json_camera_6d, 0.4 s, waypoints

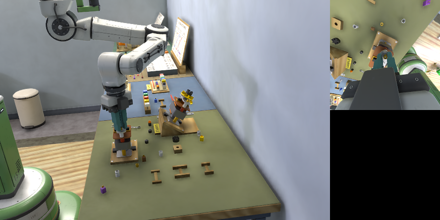R -157 56 1076, 6 91 40, -73 32 -60, 16. Base. Camera 608, -6 -91 -40
{"arm": {"position": [-0.157, 0.056, 1.076], "rotation": [0.677, 0.257, -0.690, -0.733, 0.316, -0.602], "gripper": 0.016}, "base": [0.000, 0.000, 0.000]}

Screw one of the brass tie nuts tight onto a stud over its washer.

{"arm": {"position": [-0.157, 0.056, 1.076], "rotation": [0.997, -0.077, 0.019, 0.048, 0.398, -0.916], "gripper": 0.016}, "base": [0.000, 0.000, 0.000]}
